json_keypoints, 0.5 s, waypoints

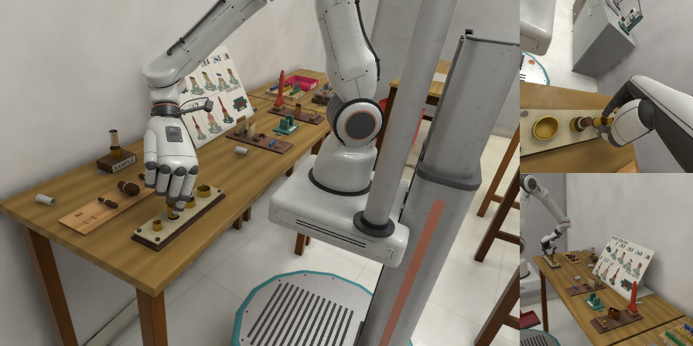R 365 315 57, 11 14 -98, -81 59 0, 10, tips 21 44 176, 22 87 178, 10 64 90, -14 60 80, -31 59 72. Base. Camera -88 844 535, 36 -79 -49, -89 -45 8
{"arm": {"points": [351.7, 297.7, 175.3, 376.8, 306.1, 57.3, 352.6, 323.8, 57.2], "thumb": [21.3, 44.1, 176.3], "index": [21.9, 86.8, 178.1], "middle": [9.6, 64.0, 89.6], "ring": [-14.0, 60.1, 79.5], "little": [-31.2, 59.3, 72.4]}, "base": [0.0, 0.0, 0.000]}

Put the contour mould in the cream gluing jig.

{"arm": {"points": [353.7, 295.9, 169.1, 372.5, 309.0, 50.9, 356.4, 320.8, 51.3], "thumb": [21.5, 53.0, 174.2], "index": [23.1, 78.5, 175.6], "middle": [9.5, 63.5, 89.8], "ring": [-14.5, 59.8, 79.3], "little": [-30.6, 59.2, 72.5]}, "base": [-0.1, 0.1, 0.000]}
